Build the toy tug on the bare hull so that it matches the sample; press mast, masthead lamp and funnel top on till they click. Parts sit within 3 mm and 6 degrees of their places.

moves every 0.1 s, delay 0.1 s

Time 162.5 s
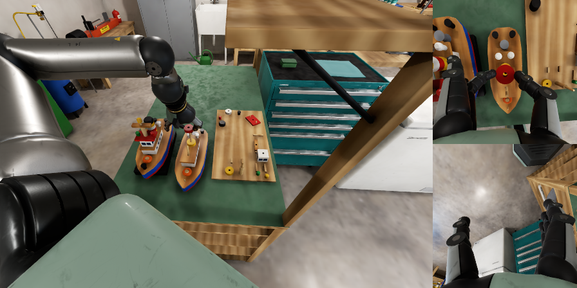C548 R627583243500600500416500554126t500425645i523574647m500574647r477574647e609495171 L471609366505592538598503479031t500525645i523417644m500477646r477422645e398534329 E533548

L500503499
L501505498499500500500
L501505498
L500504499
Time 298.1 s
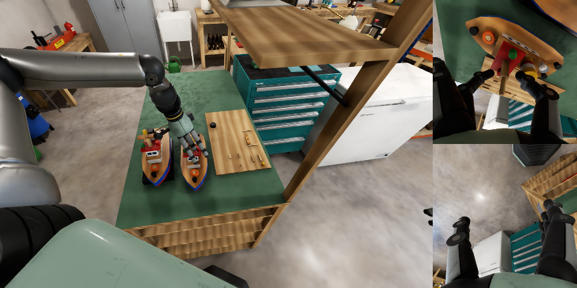C547 R622584267500600500407500537126t500425645i523574647m500574647r477574647e618495193 L472622361523597504450508586038t500529645i523400631m500473647r477399630e395533321 E522547

L502461501499498501500i500496496
L509477505499491502500i500496496
L516496508499485503500i500496496e523488512
L519507510499484503500i500496496
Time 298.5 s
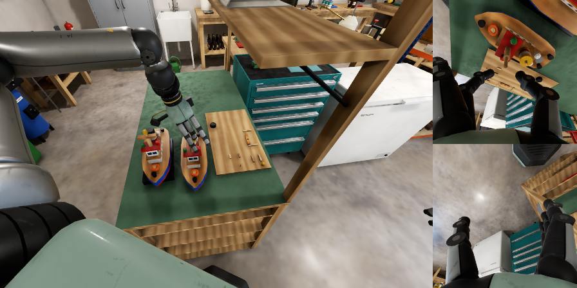C547 R622584267500600500407500537126t500425645i523574647m500574647r477574647e619495193 L474609362521598505445508583038t500529645i523401633m500473647r477398629e397528321 E522547

L518513511499483503500i500496496
L517516510499483503500
L517517509499483503500
L517517510498483503500
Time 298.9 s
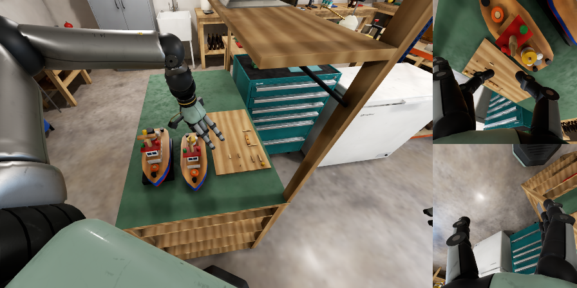C547 R622584267500600500407500537126t500425645i523574647m500574647r477574647e618495193 L483615368514599508423506563038t500529645i523402633m500473647r477398629e411527329 E522547

L517518510498483502500i500496496
L517520510498483502500
L517521510498483502500
L517521511498483502500
